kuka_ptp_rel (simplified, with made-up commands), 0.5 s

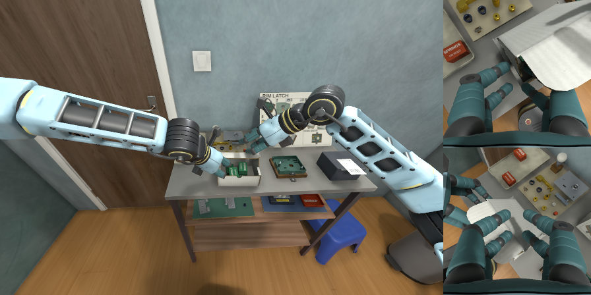R joints 78 36 -54 103 -96 76 -88, 527 -25 157, 34 60 -73, 87 -49 0, 16, tips 19 -16 131, 19 16 131, -19 16 131, -19 -16 131. L joints 139 35 -128 123 -92 46 -27, 484 69 80, 51 -23 -83, -41 -91 0, 18, tips 19 17 131, 19 -18 131, -19 -14 131, -19 15 131. Torso joints 451. Base. Camera 139 11 429, 79 10 -61, 13 -99 0

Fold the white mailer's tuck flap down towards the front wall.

R: GRIP(16.2)
L: PTP_REL {A1 1.83, A2 6.48, A3 0.65, A4 3.92, A5 3.40, A6 -0.01, A7 -10.10}
L: GRIP(15.7)
L: SET_index({index_x 0.0, index_y 1.0, index_z 0.1})
